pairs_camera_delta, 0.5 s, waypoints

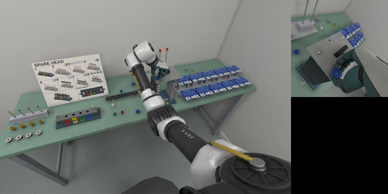R 71 -117 774, 0 70 71, 79 -43 43, 18, tips 12 29 124, 25 62 125, 6 63 125, -10 43 56, -22 41 51. Base. Head -28 45. Camera 713, 0 -70 -71

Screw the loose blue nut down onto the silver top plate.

position x=+0 y=-2 z=+1 rotation rx=-0.1 ry=+9.5 rz=+9.7 grip=-18 thumb thumb_x=+13 thumb_y=+36 thumb_z=-17 index index_x=-5 index_y=-21 index_z=-9 middle middle_x=+0 middle_y=-16 middle_z=-7 ring ring_x=+0 ring_y=+0 ring_z=+0 little little_x=+0 little_y=+0 little_z=+0 | base forward=+0 left=+0 turn_left=+0.0
